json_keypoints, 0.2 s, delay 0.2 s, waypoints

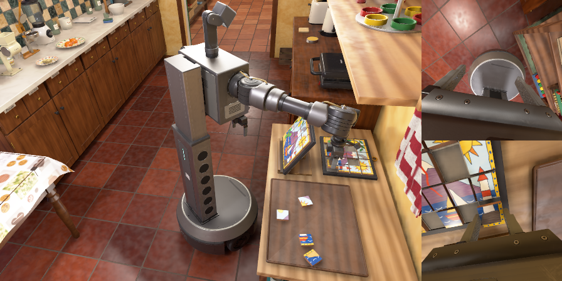R 389 -526 775, 0 0 -100, -71 -70 0, 49. L 295 117 643, 0 0 -100, 0 -100 0, 110. Base. Camera -652 -1136 1826, 39 68 -63, 83 -55 -7
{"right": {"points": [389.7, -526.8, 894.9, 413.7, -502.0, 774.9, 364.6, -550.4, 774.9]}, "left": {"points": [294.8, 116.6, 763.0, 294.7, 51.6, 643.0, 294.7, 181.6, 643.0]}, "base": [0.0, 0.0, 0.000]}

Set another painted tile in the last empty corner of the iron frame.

{"right": {"points": [388.5, -526.3, 887.7, 410.2, -505.5, 767.8, 368.2, -547.3, 767.6]}, "left": {"points": [294.9, 116.3, 763.3, 294.9, 51.3, 643.3, 294.9, 181.3, 643.3]}, "base": [0.1, 0.0, 0.001]}
